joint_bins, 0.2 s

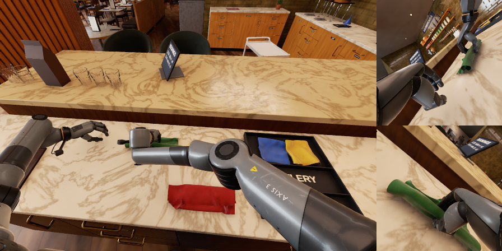R joints 76 -13 -100 46 44 -60 97, 572 238 24, 1 -1 -100, 100 2 1, 11, tips 17 32 122, 25 60 124, 6 60 124, -14 68 121. L joints 21 57 -7 49 124 -68 -90, 583 492 55, 34 -33 -88, -62 62 -48, 21, tips 17 -28 123, 25 -65 125, 6 -65 125, -14 -65 121. Torso joints 809. Base. Head 6 46. Camera 131 8 645, 69 7 -72, 10 -100 0

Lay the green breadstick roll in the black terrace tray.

129 130 130 131 128 126 128 0 128 128 128 128 128 128 128 128 128 128 128 128 128 128 128 128 128 128 128 55 128 128 128 128 128 128 128 128 128 128 128 128 128 128 128 128 128 128
